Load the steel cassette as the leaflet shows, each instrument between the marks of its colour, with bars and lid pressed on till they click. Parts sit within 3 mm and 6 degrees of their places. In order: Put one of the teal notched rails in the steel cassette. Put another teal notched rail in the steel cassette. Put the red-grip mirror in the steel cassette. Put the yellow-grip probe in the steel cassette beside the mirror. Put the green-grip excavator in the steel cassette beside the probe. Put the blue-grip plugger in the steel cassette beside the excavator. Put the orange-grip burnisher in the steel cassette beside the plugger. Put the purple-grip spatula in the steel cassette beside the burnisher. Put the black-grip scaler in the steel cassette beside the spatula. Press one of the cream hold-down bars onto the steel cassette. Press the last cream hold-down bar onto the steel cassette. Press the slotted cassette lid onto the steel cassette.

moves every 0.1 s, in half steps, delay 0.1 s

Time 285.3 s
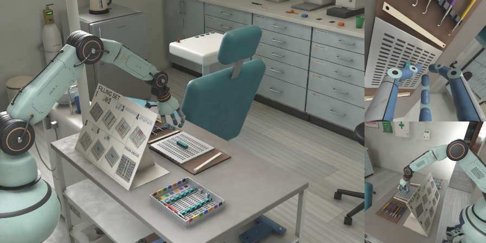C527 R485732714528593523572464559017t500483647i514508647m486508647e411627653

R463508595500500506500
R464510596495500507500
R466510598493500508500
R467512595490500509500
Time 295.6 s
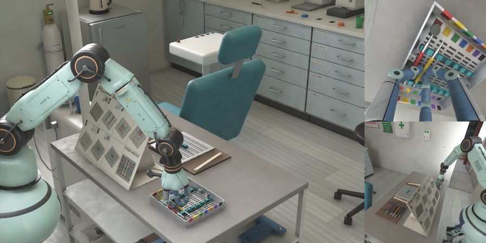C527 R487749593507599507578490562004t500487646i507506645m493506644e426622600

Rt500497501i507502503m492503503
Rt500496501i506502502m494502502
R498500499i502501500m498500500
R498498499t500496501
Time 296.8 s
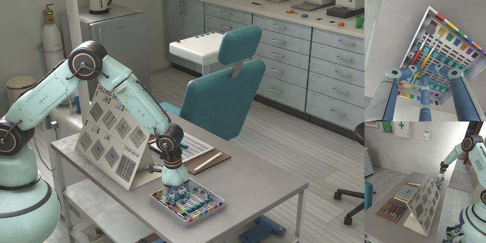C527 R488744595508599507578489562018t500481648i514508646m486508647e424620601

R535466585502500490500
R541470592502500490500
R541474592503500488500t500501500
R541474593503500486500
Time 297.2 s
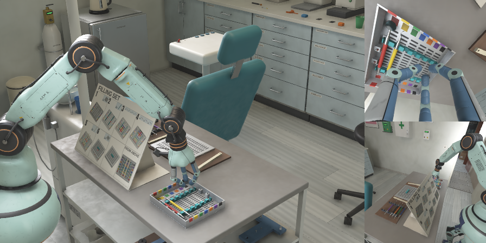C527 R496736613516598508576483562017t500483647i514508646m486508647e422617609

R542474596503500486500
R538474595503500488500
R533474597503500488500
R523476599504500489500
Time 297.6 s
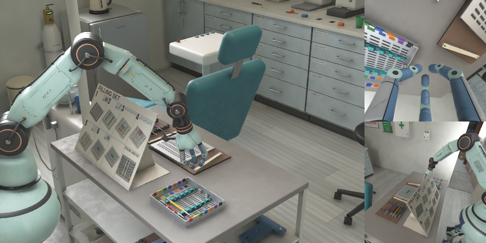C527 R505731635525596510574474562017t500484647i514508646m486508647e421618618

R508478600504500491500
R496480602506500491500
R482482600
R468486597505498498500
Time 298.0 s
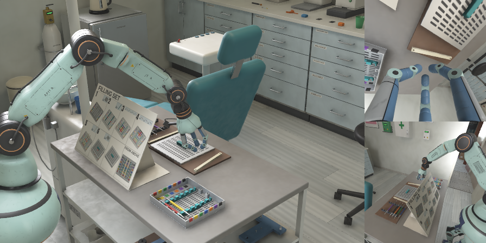C527 R506726657531594512573468561017t500484647i514508646m486508647e419618627

R454488596505498498500
R443490585506498500500
R434494579506498502500
R429496577505498504500
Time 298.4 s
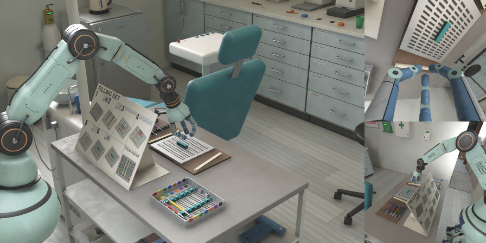C527 R495723677532593516572465560017t500484647i514508646m486508647e413616635

R428500575505498504500
R426502574504498506500
R426504574503500508500
R427508577501500509500
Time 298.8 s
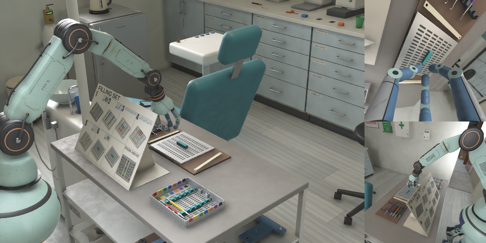C527 R479723694528594519572466560017t500484647i514508646m486508647e405613641

R428510579499498508500
R431514578498498510500
R433522577495500513500
R435528578492500514500
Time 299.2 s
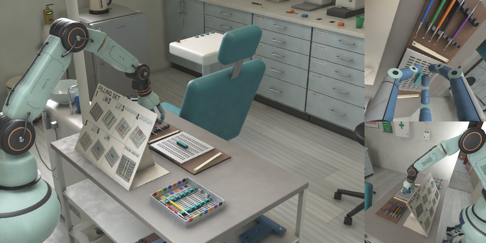C527 R463726711522596518574472561017t500484647i514508646m486508647e400614649

R437532578488498515500
R440536575487498516500
R448540567488500515500
R457540554491500512500
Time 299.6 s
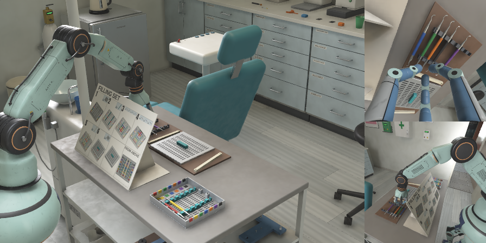C527 R449734727511599509576486563017t500484647i514508646m486508647e399623662

R475532531495500507500
R489526513499500504500
R499518504
R502510501
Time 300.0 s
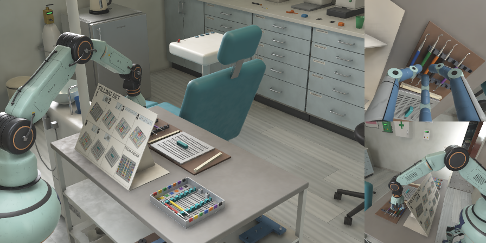C527 R444740733506600505577492563017t500484647i514508646m486508647e399631669

R500504500
R500504500
hold
hold
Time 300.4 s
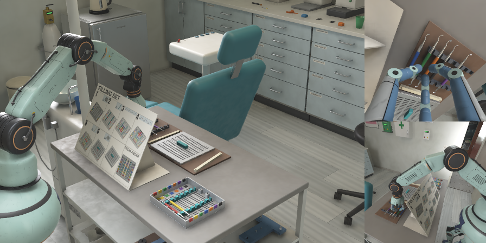C527 R444742733506600505577492563017t500484647i514508646m486508647e399632670

hold
R496512499
R494522498
R498524499
R500520500
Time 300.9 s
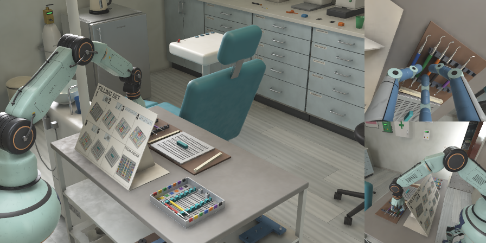C527 R443744733506600505577492563017t500484647i514508646m486508647e400633670

R501514498
R501508498
R500504500
hold
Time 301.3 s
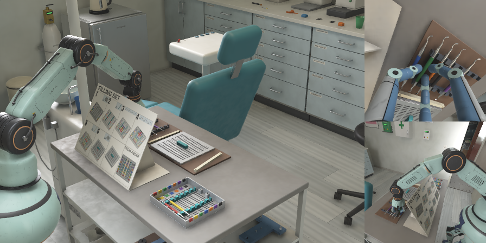C527 R443747733506600505577492563016t500484647i514508646m486508647e400635671

R500502500
Rt500505500i497498501m504498500
hold
Ri496498500
Rt500503498i497498498m503498498
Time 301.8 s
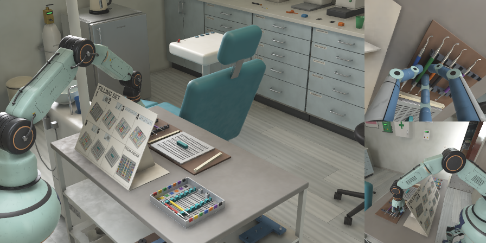C527 R443748733506600505577492563012t500486647i513507647m488507647e400635671

Rt500506496i493496495m507495495
Rt500508496i492495495m508494495
Rt500508496i493495495m507494495
R500490500t500509496i494495496m506494496
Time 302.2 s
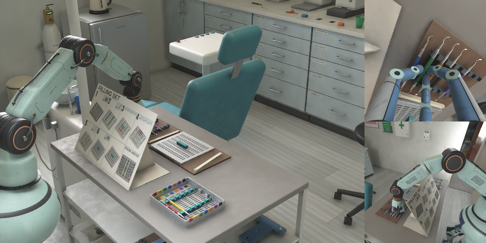C527 R443748733506600505577492563006t500487646i508506644m493506645e400635671

R499480502i495495497
R500476500
R500480500
R500486500
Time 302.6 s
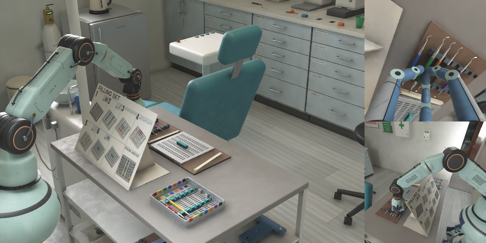C527 R443744733506600505577492563003t500488646i507506644m494505644e400633670

R500492500
R500494500
hold
hold
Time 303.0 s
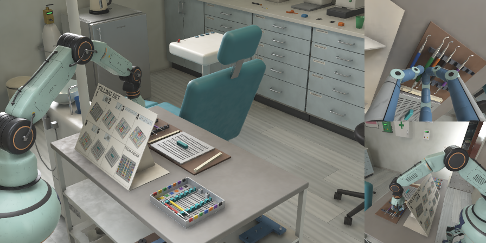C527 R443742733506600505577492563003t500489646i506506644m494505644e399632669

R500498500
hold
hold
hold
R507490494501500498500
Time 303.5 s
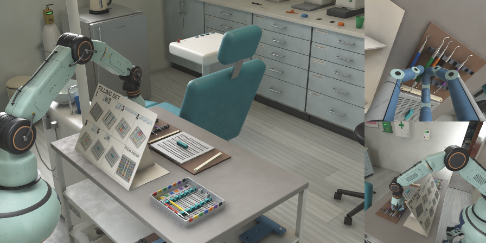C527 R443742733506600505577492563003t500489646i506506644m494505644e399632669

R516476482503500497500
R532466461507500492500
R549460440511500487500
R559456427512500485500
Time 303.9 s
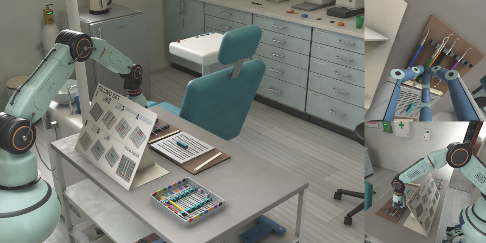C527 R447737729509599508577488563003t500489646i506506644m494505644e399627665

R562456424512500485500
R567462423510500485500
R569470422508502486500
R571478423504502489500
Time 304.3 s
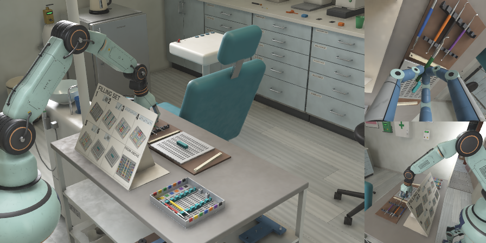C527 R461728713520596517574473561003t500489646i506506644m494505644e400616652

R571486425502500490500
R574490422501500492500
R573494423498502493500
R576500422496502494500
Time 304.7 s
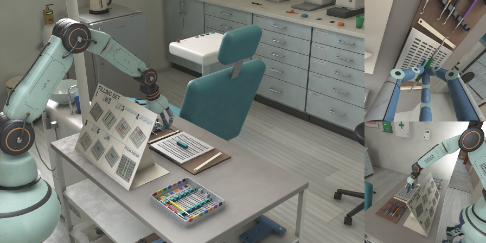C527 R477724696527594520572466560003t500489646i506506644m494505644e405613643

R576504422496502494500
R572506421495502496500
R565508418494502498500
R558510413494502498500
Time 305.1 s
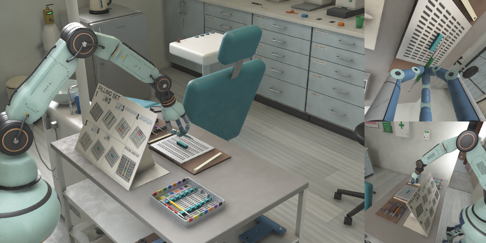C527 R494725679531594517572465560003t500489646i506506644m494505644e412615637

R549510408494502500500
R536512403493502502500
R523514399494500504500
R509514394495500507500
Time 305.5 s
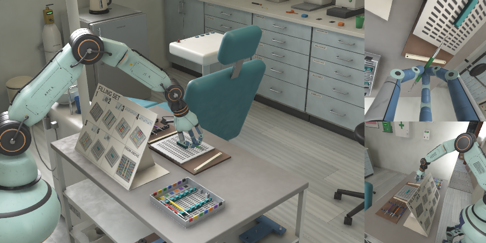C527 R505727658531594513573468561003t500489646i506506644m494505644e418618629

R497516393494502509500
R485516395496502511500
R476516398495500513500
R469518398495500513500
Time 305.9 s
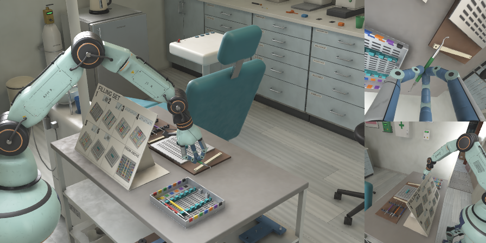C527 R505731635525596510575475561003t500489646i506506644m494505644e421618620

R465518398495500513500
R464516400496500516500
R467516403496500516500
R471522411495500513500
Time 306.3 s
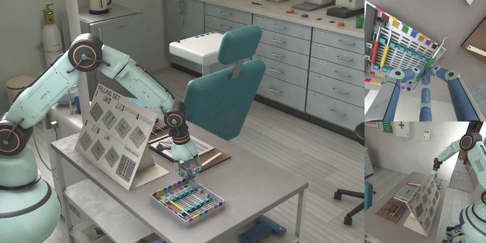C527 R497734613515599507577484562003t500489646i506506644m494505644e422617610

R475526428496500509500
R483526455498500506500
R493524480
R498518495
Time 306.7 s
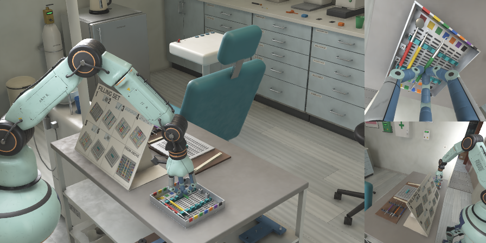C527 R492740597508600505578491562003t500489646i506506644m494505644e424619603

R500510500499500502500
R500506500
hold
R500502500
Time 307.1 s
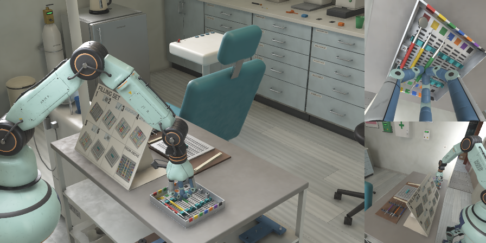C527 R492743596507600505578492563003t500489646i506506644m494505644e425621603

hold
hold
hold
R500510500
R500520500
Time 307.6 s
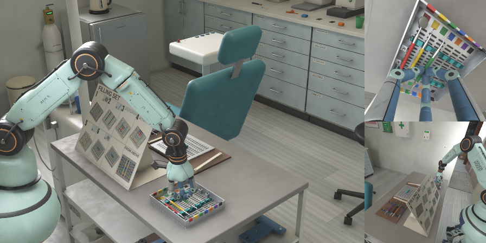C527 R492743596507600505578492563003t500489646i506506644m494506644e425621603

R500522500
R500516500
R499512502
R499508502
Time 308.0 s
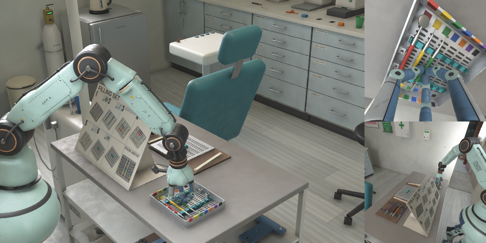C527 R492747596507600505578492563003t500489646i507506644m494505644e427623603

R500504500
Rt500504498i499498499m501497499
R500502500
hold
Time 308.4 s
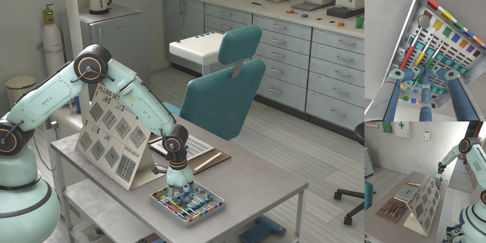C527 R492748596507600505578492563003t500488646i507506644m494506644e427624603

hold
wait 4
Rt500502499i501498500m500498500
Rt500499500i504500501m496500501
Rt500496500i507502502m493502502
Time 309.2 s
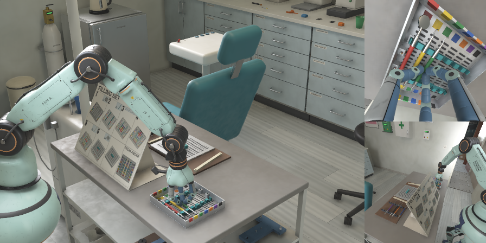C527 R492748596507600505578492563004t500488646i507506644m493506644e427624603

Rt500496500i507502502m493502502
Rt500496501i506502502m493502502
Ri503501501m496501501
R500498500t500496502i500500501m499501501
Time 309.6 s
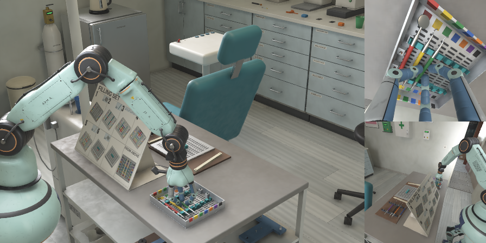C527 R492748596507600505578492563015t500486646i514508646m486508646e428624603

R500494500m501500500
Ri499500500
Rt500497501
hold
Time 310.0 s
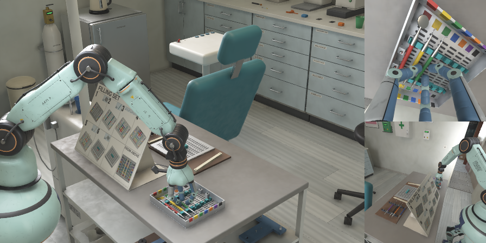C527 R492747596507600505578492563016t500484647i514508647m486508647e427624603

hold
R499486502t500496501i502501500m499501500
R503470510501500498500
R511462537502500494500t500499500
R520464568502500490500t500501499
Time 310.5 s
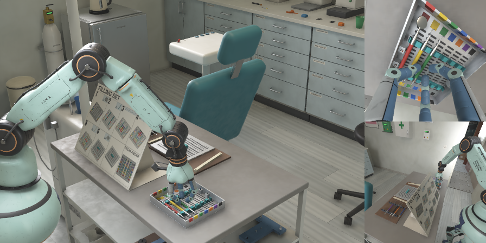C527 R492744597507600505578491563020t500480648i515509647m485509647e426622603

R528466588503500488500t500502499
R528470597503500486500
R528472597503500486500
R526474596505500487500
